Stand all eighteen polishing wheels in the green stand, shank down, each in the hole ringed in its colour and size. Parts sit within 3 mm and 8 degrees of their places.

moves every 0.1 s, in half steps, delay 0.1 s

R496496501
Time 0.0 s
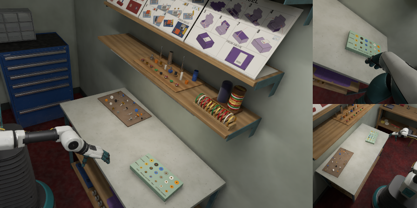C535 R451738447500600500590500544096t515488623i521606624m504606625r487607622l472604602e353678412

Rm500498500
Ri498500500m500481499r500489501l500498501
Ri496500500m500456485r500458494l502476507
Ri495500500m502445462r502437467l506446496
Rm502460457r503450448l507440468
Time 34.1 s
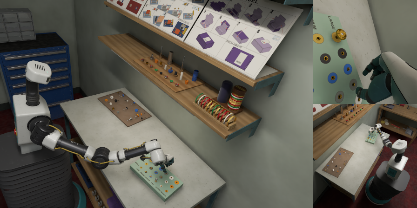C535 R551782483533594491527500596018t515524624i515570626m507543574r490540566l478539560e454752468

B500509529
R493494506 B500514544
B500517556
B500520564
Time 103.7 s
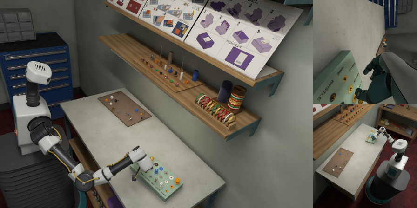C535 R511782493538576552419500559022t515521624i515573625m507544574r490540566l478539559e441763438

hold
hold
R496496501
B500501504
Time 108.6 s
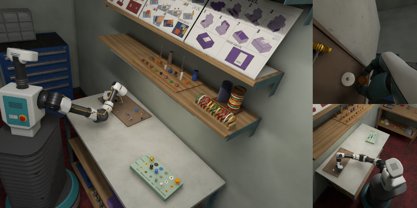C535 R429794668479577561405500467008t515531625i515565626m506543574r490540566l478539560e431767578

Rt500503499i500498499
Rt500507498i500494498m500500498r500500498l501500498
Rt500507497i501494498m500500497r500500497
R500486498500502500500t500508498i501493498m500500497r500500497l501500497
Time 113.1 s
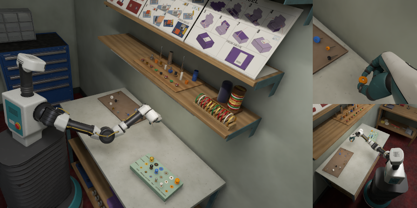C535 R528775581486595527554485583005t515534624i515563625m507545565r490542558l478541553e452755517

R496496503 B500495484
B500490469
B499486454
B498483442
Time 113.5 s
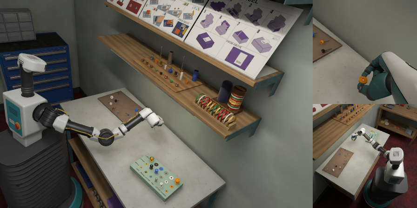C535 R534775565488596527560485578005t515534624i515563625m507545565r490542558l478541553e454755503

B498480434
B498479429
B498479427
B498480430
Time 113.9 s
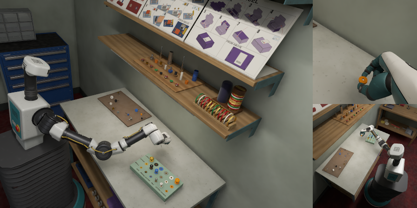C535 R544775524493595529573485567005t515534624i515563625m507545565r490542558l478541553e454755481

B498481437
B498484446
B498488458
B499492473
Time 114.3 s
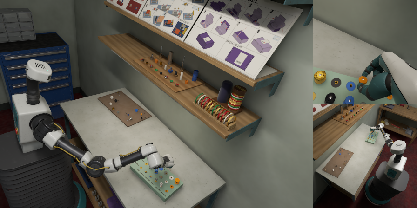C535 R546775475499595530585485551005t515534624i515563625m507545565r490542558l478541553e449755449

hold
hold
hold
hold
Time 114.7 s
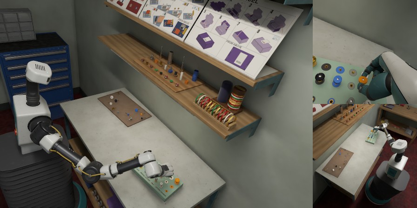C535 R545775468500595530587485548005t515534624i515563625m507545565r490542558l478541553e448755447

hold
hold
hold
hold
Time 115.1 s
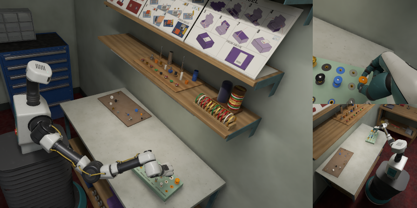C535 R545775468500595530587485548005t515534624i515563625m507545565r490542558l478541553e448755447

R501496496504510501500
R510498488509522504500
R520500478516538507500
R527502472522548510500
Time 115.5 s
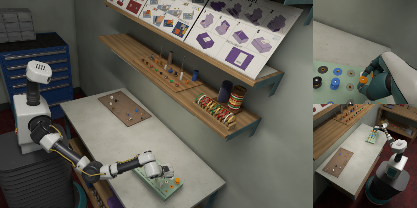C535 R547775467501594534591485539005t515534624i515563625m507545565r490542558l478541553e448755446

R530502467527554511500
R532502467527556511500
R530502467525558511500
R529504470525556511500
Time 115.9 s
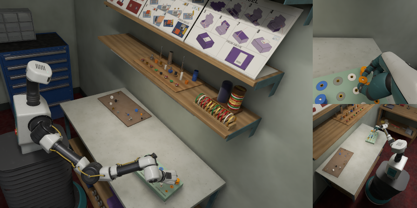C535 R554776461508587548599489502005t515534624i515563625m507545565r490542558l478541553e447756445

R524504477520546508500
R517504484513532505500
R507500493507518503500
hold
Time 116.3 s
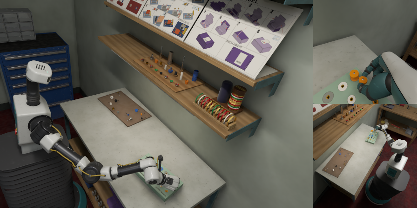C535 R559778457518582555596497472005t515534624i515563625m507545565r490542558l478541553e447757447

hold
R496496501
hold
Rt500504499i501493498r499501499
R496498501
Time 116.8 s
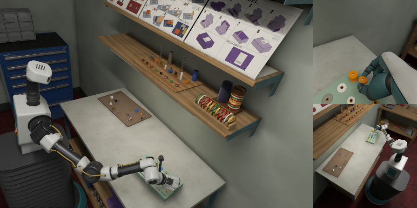C535 R559778457519582555596497472005t515534624i515563625m507545565r490542558l478541553e447757447

R494502499
R494506499
R496506499
R496504501
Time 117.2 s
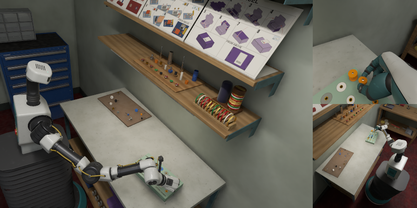C535 R559779456519582555596497472005t515533624i516562625m507545565r490542557l478541553e447758447

R496502503
R496502501
R496502501
R496504501
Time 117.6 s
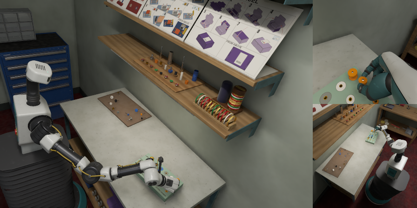C535 R559780456519582555596497472005t515533624i516562625m507545565r490542557l478541553e447758447

R496506501
R494508501
R494508501
R496508501
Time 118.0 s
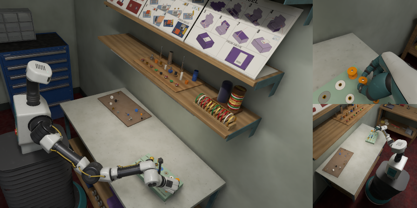C535 R559783456519582555596497472005t515533624i516562625m507545565r490542557l478541553e446759447

R496506501
R496506501
R496506501
hold
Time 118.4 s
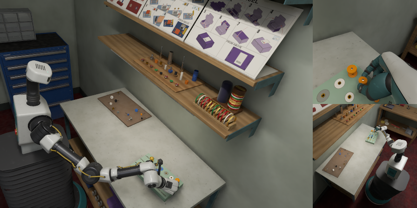C535 R559785456519582555596497472005t515533624i516562625m507545565r490542557l478541553e446759448

hold
hold
Ri501496499
R494492501t500502500i500499500
Rt500499500i500501500
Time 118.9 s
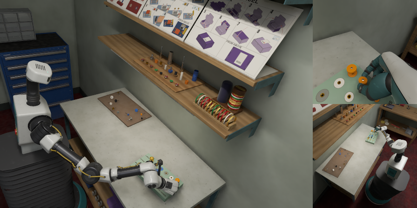C535 R559785456519582555596497472005t515533624i516562625m507545565r490542557l478541553e446759448

R496488501t500497500i500503500
R495474505t500495500i500505500
R493460514498502502500t500492500i499507500m500498503r500498503l501499502
R486462542489504506500t500494500i499503500m500500506r501497504l500499504
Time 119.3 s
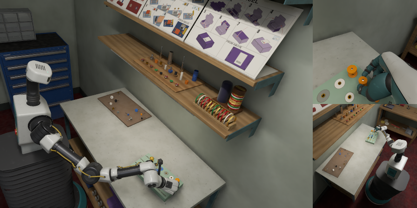C535 R559783457519582555596497472012t515529624i516567625m507545565r490542557l478541553e446759448

R482474573481504508500i500501500m500500506r500499507
R478486594477506509500m500500503l500500503
R477490597476508511500m499500502
R476496595474508511500m499500502r500500502l500500502
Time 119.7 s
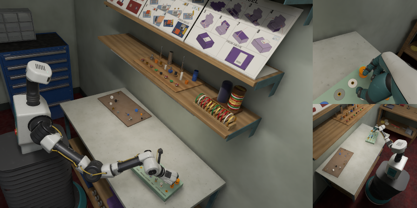C535 R556779470516588544595498468017t515524624i515569625m507544571r490540565l478540557e448764459

R476498595474506511500m500500502
R475500597474506511500i499500500m500500502l501500501
R475500599474508511500m500500502
R475504601474508511500l501499501
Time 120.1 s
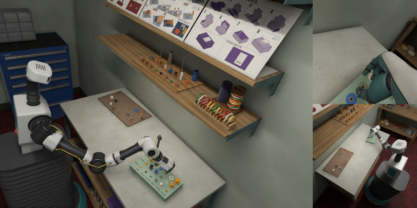C535 R551779488511596527593500463017t515524624i515569625m506543573r490540566l478540559e449766479

R477506598474508511500
R480506584477506509500
R484504560483504507500
R490500533
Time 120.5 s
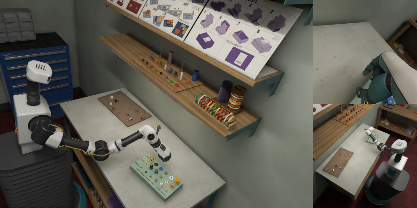C535 R548781504505599512591500459017t515524624i515570625m506543574r490540566l479539559e449763494

hold
hold
hold
R496496501
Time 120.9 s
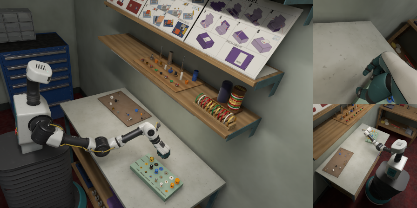C535 R547782507504600509591500459017t515524624i515570625m506543574r490540566l479539560e448762498

hold
B500502504
B500506515
B501513530
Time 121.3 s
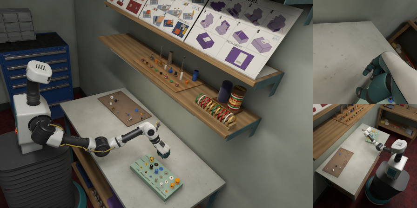C535 R546782512503600509592501460017t515524624i515570625m506543574r490540566l479539560e448762501

B501519545
B500525558
B500528567
B500530571
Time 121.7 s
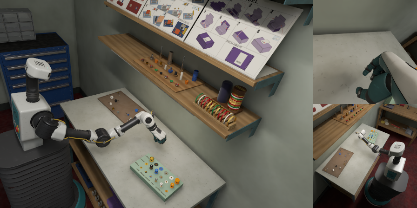C535 R538782553502600509597500475017t515524624i515570625m506543574r490540566l479539560e443762526

B500529570
B500527566
B501523556
B501519544
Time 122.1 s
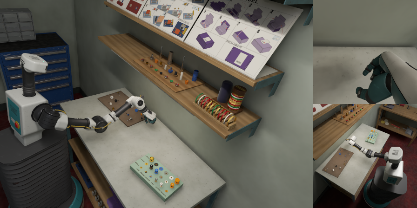C535 R520782599500600509600500494017t515524624i515570625m506543574r490540566l479539560e432762554

B500512528
B500506514
B502504511
B506507522
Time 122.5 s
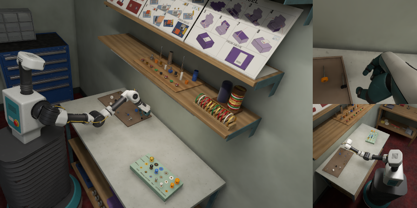C535 R513781612500600509600500500017t515524624i515570625m506543574r490540566l479539560e428762562

B509513538
B512519552
B515523563
B516525569
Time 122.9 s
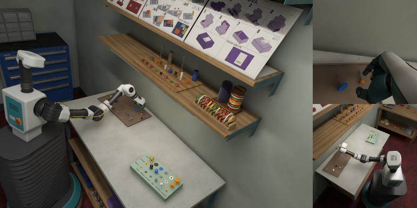C535 R496782647498600509599500515017t515524624i515570625m506543574r490540566l479539560e419761585

B516526571
B515524567
B513522561
B510518550
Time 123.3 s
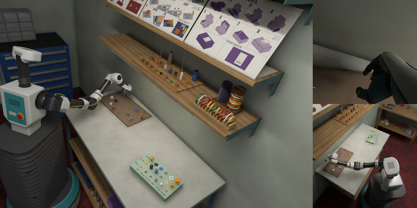C535 R468782684497600509595500532017t515524624i515570625m506543574r490540566l479539560e405762607

B508513536
B505506519
hold
hold
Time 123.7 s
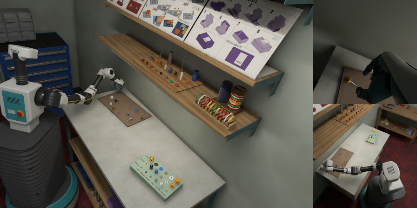C535 R452782701496600508591500541017t515524624i515570625m506543574r490540566l479539560e394762621

hold
hold
R492496502500500498500
hold
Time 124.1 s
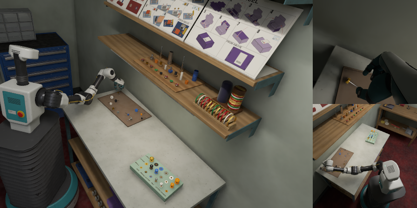C535 R452782701496600508591500540017t515524624i515570625m506543574r490540566l479539560e394762621

hold
hold
R498498500t500501500
R492512512500502500500t500504500i500496500
